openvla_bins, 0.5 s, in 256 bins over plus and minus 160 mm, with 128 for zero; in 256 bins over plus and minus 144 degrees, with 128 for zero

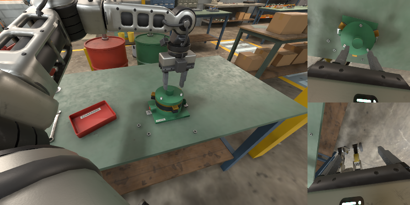R 347 118 173, 0 73 68, 83 38 -41, 110. L 76 -67 473, 0 73 68, 97 -17 17, 55. Base. Head 34 43. Camera 1272, 0 -73 -68

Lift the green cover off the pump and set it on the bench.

128 128 128 128 128 128 255 121 122 135 128 128 128 128 128 128 128 128 128
